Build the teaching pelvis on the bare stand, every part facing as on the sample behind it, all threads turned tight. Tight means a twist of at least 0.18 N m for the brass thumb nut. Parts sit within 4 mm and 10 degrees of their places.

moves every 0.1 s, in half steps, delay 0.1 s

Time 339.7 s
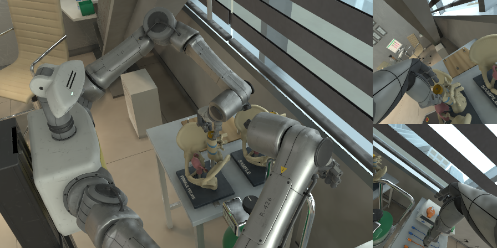C539 R555659389500600500593500537103t509490633i525612635m507613635r489613631e494655318 L508712500498600504554505416032t515473634i525425635m507425635r489456571e471622529

L496500502500378500500e513546531
L498498503498378499500
L498498503497378501500
L498498503497378501500e475520570
L498500503497378501500
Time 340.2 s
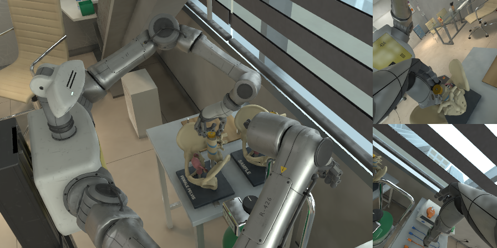C539 R555659390500600500593500537103t509490633i525612635m507613635r489613631e494655318 L508712500495600500600505507032t515473634i525425635m507425635r489456571e471632539

L498498503498378499500
L495498504498378499500e433492585
L495498504498378499500
L496496502497378498500
L496496502497378498500e411472563
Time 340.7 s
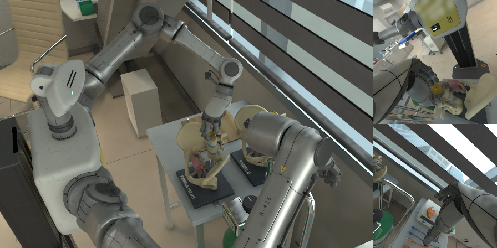C539 R555659390500600500593500537103t509490633i525612635m507613635r489613631e494655318 L508713500497600497542504591032t515473634i525425635m507425635r489456571e457630559

L496496502497378498500
L496498502497378498500
L497498501498378496500
L497496501499378497500
L497496498499380497500
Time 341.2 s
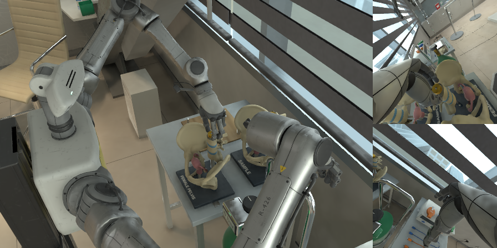C539 R554659390500600500593500537103t509490633i525612635m507613635r489613631e494655318 L508713500503600496432505573032t515473634i525425635m507425635r489456571e435614565

L498496496499380497500t500498500m500501500e512412404
L498496499501378498500t501495500i500504500m500504500e530428395
L497498505503380499500e544458409
L493502507504402498500t500501500i500504500m500504500e548490440
L493504507506428499500t500501499i500504500m500504500e544510467
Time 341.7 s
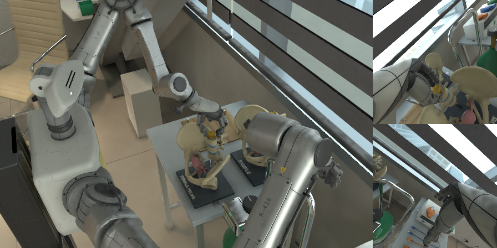C539 R555659389500600500593500537103t509490633i525612635m507613635r489613631e494654318 L508712499505600499402505482026t515471634i525429635m507429635r489456571e441600545

L495502504503460499500t500501500i500504500e530512484
L496500502t500496500i500499500m500499500
Lt501491498i500501499m500501499r500500498
Lt501484496i499505498m500506498r500500497
L497498501503504499500t501490498i500504499m500504499r500500497
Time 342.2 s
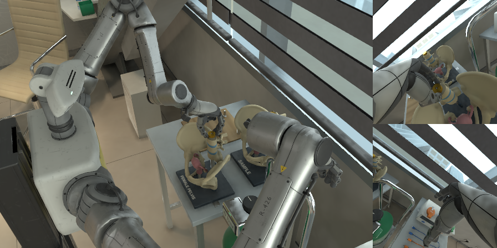C539 R554659390500600500593500537103t509490633i525612635m507613635r489613631e494654318 L508713500505600501406505465021t516468633i525431635m507432635r489456569e445602543

L499498502500528500500t500491498i499504499r500500497e487532554
L499498502500558500500t500490497i499505499m499504498r500500497
L498498503497588501500t501489497m500505498r500500497
L498498503500608500500t501487497i500506499r500499497
L498498503500620500500t501486496m500505498r500499497
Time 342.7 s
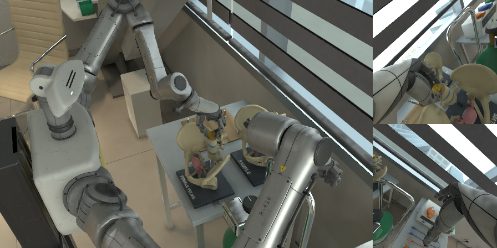C539 R555659390500600500593500537103t509490633i525612635m507613635r489613631e494655318 L508713500505600500402505521020t516468634i525431635m507433634r489456564e436611561

L499498502498622499500t501484496i499507498m499506498r500499497
L500498500497622501500t501485496i499508498e518504491
L498496499497622501500t501484496m500507498r500499498
L497498501499622502500t501482495m500505498e564550498
L497498498499624502500t501483495r499499499e574588516
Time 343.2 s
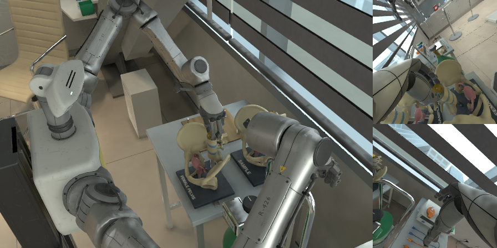C539 R555659390500600500593500537103t509490633i525612635m507613635r489613631e494655318 L508713499503600495472506596019t515469635i526433635m506434634r489454561e440615562

L496500502501622503500t501484495i499505498m500504498e586590498
L496500502501620503500t501486496i499505499m500503499r500499500
L496500499501620503500t500488496i499506498m500505498
L496500499502622501500t500486496i499508498m500507498
L496500499503622502500t500485496e582522408
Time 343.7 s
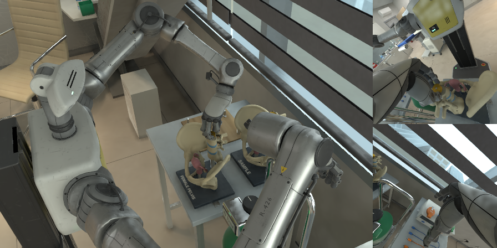C539 R555659389500600500593500537103t509490633i525612635m507613635r489613631e494654318 L508713500498600495563505577019t516468634i526432635m506433635r489453560e457629558

L496498499503622502500t501484495
L496498499503622502500t501484495
L494500501503620499500t500484495m500505498e539488413
L494500501503620499500t500485496e523468416
L494498501503620499500t500485496i499506498
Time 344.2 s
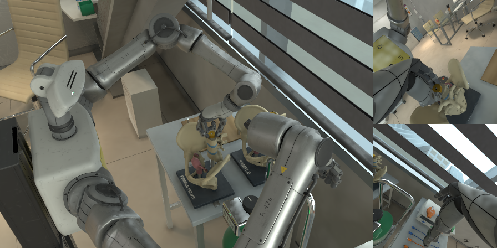C539 R555659389500600500593500537103t509490633i525612635m507613635r489613631e494654318 L508713499495600501596505471019t515468634i526432635m506434635r489453560e472628533

L496498502502622501500t500485496m500504498e499464448
L496500502500620500500t500485496
L496498502501620498500t500485496
L496498502501620498500t500484495
L496498502501620498500t500483495i499506498
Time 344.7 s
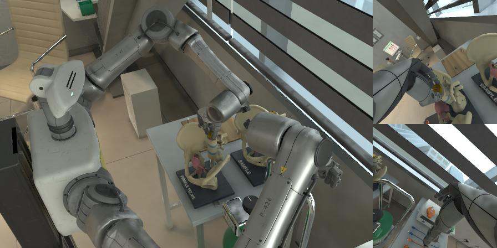C539 R555659389500600500593500537103t509490633i525612635m507613635r489613631e494655318 L508713500499600505520505402019t515468634i526432635m506434634r489453560e468618527

L496498502500620500500t500482495
L496498502500620500500t500483495i499507498m500505498
L496498502501620498500t500483495
L496498502499620497500t500483495e435490589
L496498502498620499500t500483495
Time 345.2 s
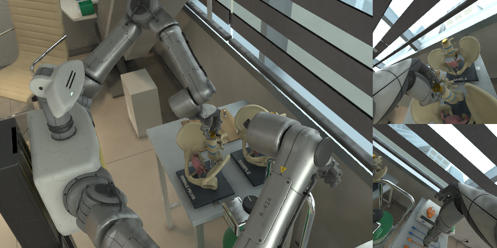C539 R555659390500600500593500537103t509490633i525612635m507613635r489613631e494655318 L508713500504600504423505436019t516468634i526432635m506434634r489453560e455612543

L496498502498620499500t500483495e419516609
L498498503498616499500t500488496i499506498m500504498
L498496503498596499500t500496499i500502499m500502499
L499496502497572501500t500501500i500501500m500501500
L497498501497540501500t500501500i499500500m500499500e480508523
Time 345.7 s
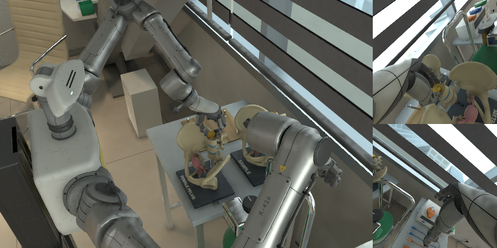C539 R555659390500600500593500537103t509490633i525612635m507613635r489613631e494655318 L508713500505600501402505521021t516468634i526430635m506432635r489453560e438616565

Lt500501500i499500500
L497498501t500501500i500499500m500499500
L497498501t500503500i501497500m500497500
Lt499505500i500495500m500494500r500501503
Li500497500m500494500r500501505
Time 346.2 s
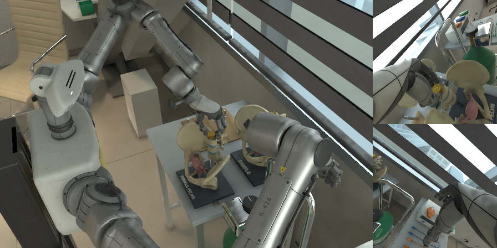C539 R555659390500600500593500537103t509490633i525612635m507613635r489613631e494654318 L508713500505600499404505527029t515472634i526427635m506428635r489454561e437616565

L497500501498494499500t500502500r500501506
L497498501500472500500r500501506
L497498501500444500500r500501505
L498496499500412500500m501500500r500502504e557480437
L499498497500392500500
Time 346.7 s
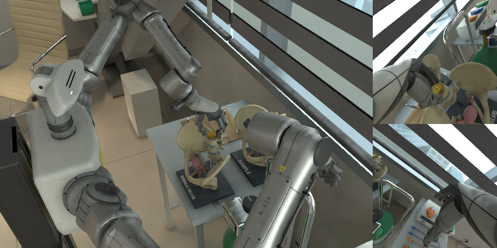C539 R554659390500600500593500537103t509490633i525612635m507613635r489613631e494654318 L508713500505600500400504492033t515474634i526425635m506424635r489456570e443614560

L499498497503382499500e586480391
L498498499503380499500
L497498501503378499500e576502395
L497498501502380501500
L497498501502380501500
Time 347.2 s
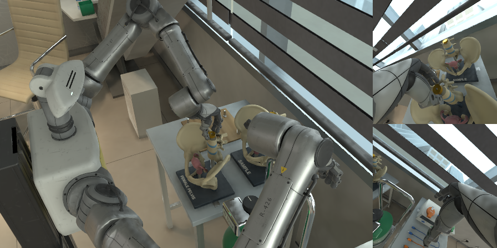C539 R555659389500600500593500537103t509490633i525612635m507613635r489613631e494655318 L508713500503600504448505415033t515474634i526425635m507424635r489457571e458612539

L497500501502380501500e553538447
L497500501502380501500
L497500501500380500500
L498500503499380502500e533552498
L498500503499380502500
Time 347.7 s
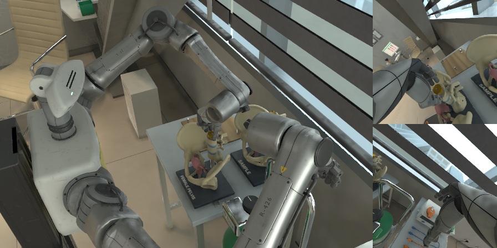C539 R555659389500600500593500537103t509490633i525612635m507613635r489613631e494654318 L508713500497600504557505418033t515474634i526425635m507424635r489457571e471623528

L499500502500380500500
L498500503500380500500e504540541
L497498505497380501500
L498498503498380499500
L498500503498380499500e466514576
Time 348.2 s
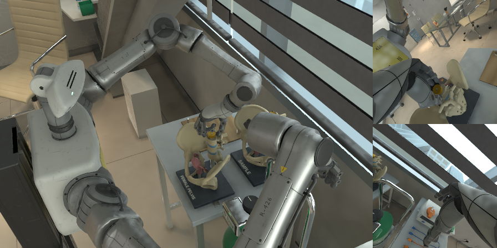C539 R555659390500600500593500537103t509490633i525612635m507613635r489613631e494654318 L508713500495600501599505509033t515474634i526425635m507424635r489457571e471631540

L496500502497380501500
L496498502496380499500
L495498504497378498500e427484583
L497496505498378499500
L496496502498378499500
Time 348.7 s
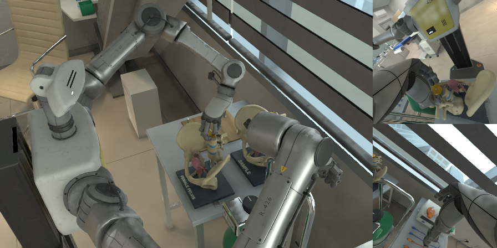C539 R555659390500600500593500537103t509490633i525612635m507613635r489613631e494654318 L508713500497600497550504586033t515474634i526425635m507424635r489457571e459630556

L497498501497380498500
L496498502497380498500
L496496502497380498500
L497496501499380497500
L496496499499380497500
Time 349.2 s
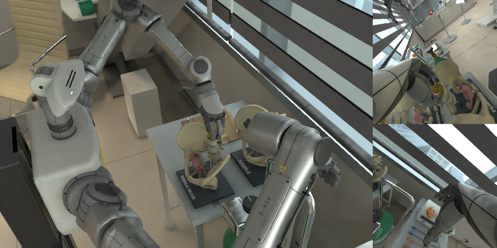C539 R554659390500600500593500537103t509490633i525612635m507613635r489613631e494654318 L508713500502600496441504581033t515474634i526425635m507424635r489457571e436616566

L497498498499380497500t500499500i500502500m500501500
L497498501501380498500t501496500i500505500m500504500e522422399
L499498502501384498500i500505500e537442399
L496500507504402498500t501496500i500505500m500504500e541474429
L494502506504428498500t500501500m500504500e539500461
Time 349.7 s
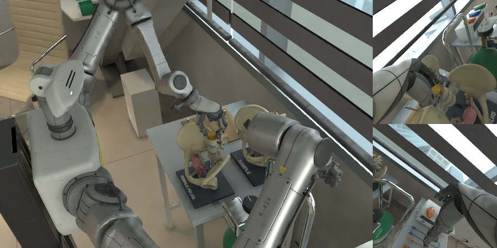C539 R555659389500600500593500537103t509490633i525612635m507613635r489613631e494655318 L508713499505600499400505494026t515471634i526431635m507429635r489457571e440600546

L494502506503460499500t500501500m500504501e527508482
L495502504503484499500t500495499i499502499m500501500e514504490
Lt501488497i499506498m499503498r500499497
Lt502483496i498509498m499506497r500500497
L496498502500504500500t501481495i498511497m499508497r500500497
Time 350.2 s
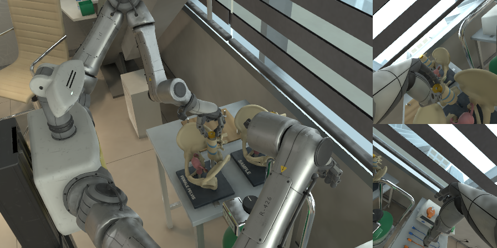C539 R555659390500600500593500537103t509490633i525612635m507613635r489613631e494655318 L508713500505600501403505477020t516468633i526432635m506431635r489456569e443601544

L496498502500522500500t501482494i498512496r500500497e491526545
L498498503500546500500t501480493i498514495m500509496r500500497e478552586
L498498503500570500500t501480493m500510496r500500497e465562602
L498498503500584500500t501479494r500499497
L498498503500592500500t501476492i497515495m500510496r500499497
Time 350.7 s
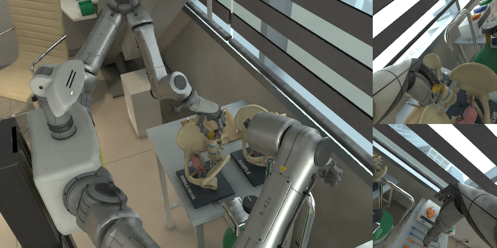C539 R555659390500600500593500537103t509490633i525612635m507613635r489613631e494655318 L508713500505600500401505513018t516467633i526433635m506433634r489456565e438609558

L499498502498596499500t502473490i497517494m500511496r500499497
L499498502498596499500t502470488i497518494m500512495r500499498
L499498502497594501500t502470488e523500484
L497498501499594502500t502470488r500498499
L497498501499596502500t502470488e551528486
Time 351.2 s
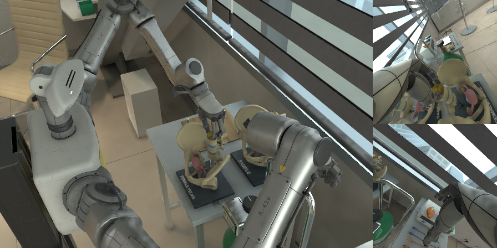C539 R555659390500600500593500537103t509490633i525612635m507613635r489613631e494654318 L508713500503600496450505586017t516467634i527433636m506433634r489454561e437612562

L497498498500596500500t502470488i496518493e558556503
L496500499500594500500t502469488e563576511
L496500502502594501500t502469488e569578501
L496500502501594503500t502470488
L496500499501594503500t502470488
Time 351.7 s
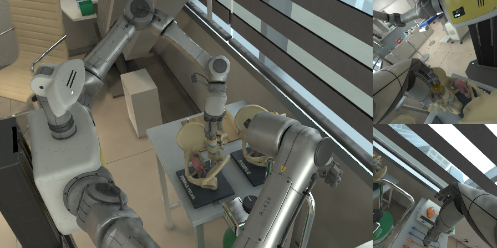C539 R555659389500600500593500537103t509490633i525612635m507613635r489613631e494654318 L508713500499600495531505595017t516467634i527433636m506433635r489453560e452627562

L496500499502594501500t501470488
L494500501502594501500t501470488
L494500501502594501500t501470488
L494500501502594501500t501470488e555510426
L494500501502594501500t501470488
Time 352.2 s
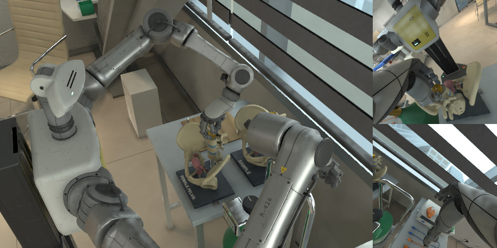C539 R555659389500600500593500537103t509490633i525612635m507613635r489613631e494654318 L508713500496600497588505548017t516467634i527434635m506433634r489453560e465632550

L494500501502594501500t501470488
L494500501501594498500t501470487m500511495e529490433
L494500501501594498500t501470487e519474433
L494500501503594499500t501470488
L494500501503594499500t501469488m501510496
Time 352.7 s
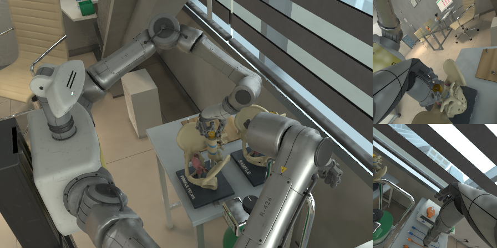C539 R555659389500600500593500537103t509490633i525612635m507613635r489613631e494654318 L508713499495600502592505460018t516468634i526434635m506434634r489453560e473628531

L496500502501596498500t501469488e497470462
L495500504500596500500t501469488
L496500502502596501500t501469488
L496500502501596498500t501469488
L496500502501596498500t501469488
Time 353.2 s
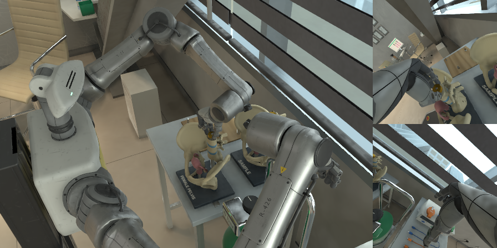C539 R555659389500600500593500537103t509490633i525612635m507613635r489613631e494655318 L508713500498600505531505405018t516468634i526434635m507433635r489453560e470619527

L493500503500594500500t501469487
L492500502500594500500t501469487
L494498501498596499500t500469488
L499498502500596500500t500469488i496520493m500507497
L499498502500596500500t500469488i496521492
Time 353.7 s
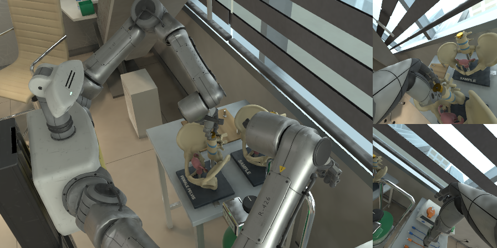C539 R554659390500600500593500537103t509490633i525612635m507613635r489613631e494655318 L507714500502600505451505413017t516467634i526432636m506436634r489453560e461613536

L499498502498592499500t500469488m500506497
L500498500498576499500t500470488e456498562
L502496497498558499500t500471488i496522491m500503498
L503496492498532499500t500471488m501500500
Lt500471488m501498501
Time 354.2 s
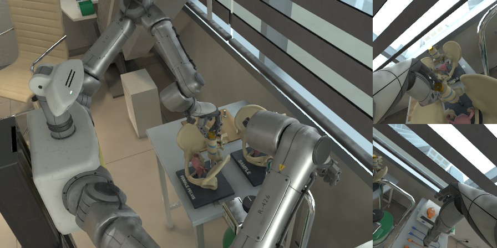C539 R554659390500600500593500537103t509490633i525612635m507613635r489613631e494655318 L507714501504600503412505453014t516466633i526431636m506441632r489453560e452612548

Lt499471488i497523491
L503496492498502499500t499471488
Lt499471488
Lt499471488i496524490
Lt499478492i497518494
Lt499492498i499506498m500499500
Lt500501500i501500500
Li500499500
Lm500498500
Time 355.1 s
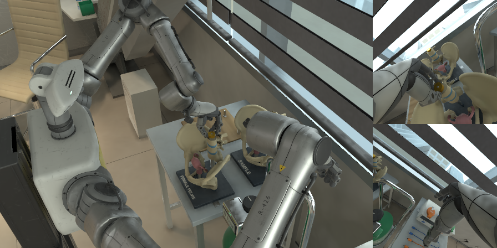C539 R554659390500600500593500537103t509490633i525612635m507613635r489613631e494655318 L507714501505600503411506455016t516467634i526430636m506440633r489453560e451612550

Lt500500499i500499500
Lt500502500i500497500m501495501
Lt499506500i500495499m501488501r500501503
L500498493t498510500i500493499m502482501r500503507
Lt499507500i500496499m501483501r500503507
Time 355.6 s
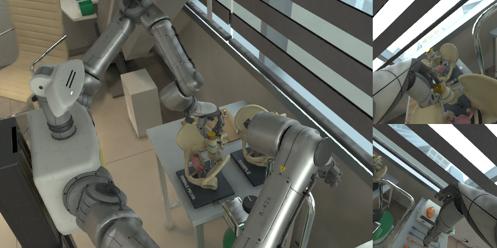C539 R555659389500600500593500537103t509490633i525612635m507613635r489613631e494655318 L508713500505600503410506456029t515473633i526425636m506430634r489454562e451612550

Lt500502500m500494501r500501506
Lt500499501m500501501r500501504
Lm500504501
hold
Lr500500501
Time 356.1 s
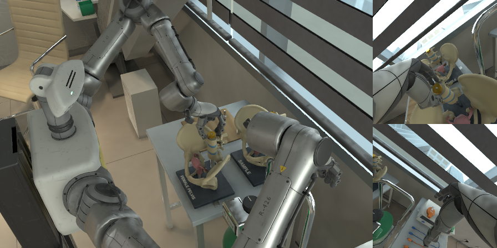C539 R555659390500600500593500537103t509490633i525612635m507613635r489613631e494655318 L508713500505600503411505456038t514477634i526422635m507422635r489457571e451612550

hold
hold
L496478502
L497458501
L496444499
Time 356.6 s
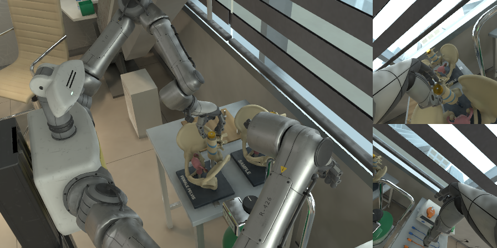C539 R555659390500600500593500537103t509490633i525612635m507613635r489613631e494655318 L508710500505600502411505456038t514476634i526422635m507423635r489457571e449611550

L494436501
L496422502e458470505
L499412502e453468505
L497422501e463476504
L497444501e475486505
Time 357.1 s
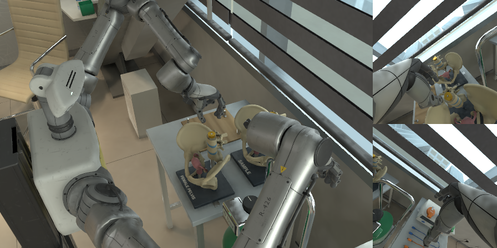C539 R555659390500600500593500537103t509490633i525612635m507613635r489613631e494655318 L508691500505600503411505455038t514476634i526422635m507423635r489457571e438603552

L499470502
hold
L497498501
hold
hold
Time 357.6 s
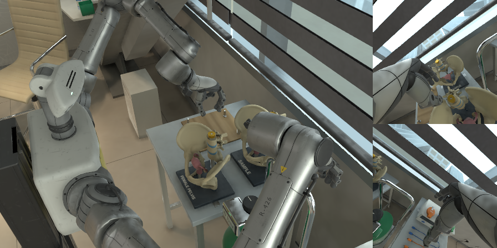C539 R555659390500600500593500537103t509490633i525612635m507613635r489613631e494655318 L508687500505600502411505455038t514476634i526422635m507423635r489457571e436602552

hold
hold
hold
hold
hold
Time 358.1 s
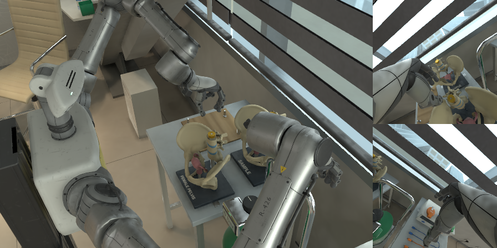C539 R555659390500600500593500537103t509490633i525612635m507613635r489613631e494655318 L508687500505600503411505455038t514476634i526422635m507423635r489457571e436602552

hold
hold
hold
hold
hold
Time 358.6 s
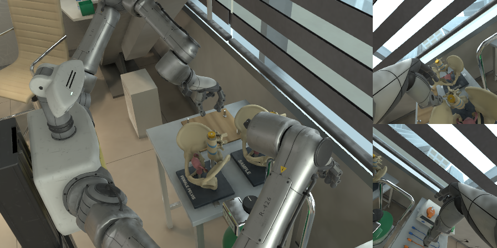C539 R555659390500600500593500537103t509490633i525612635m507613635r489613631e494655318 L508687500505600503411505455038t514476634i526422635m507423635r489457571e436602552

done
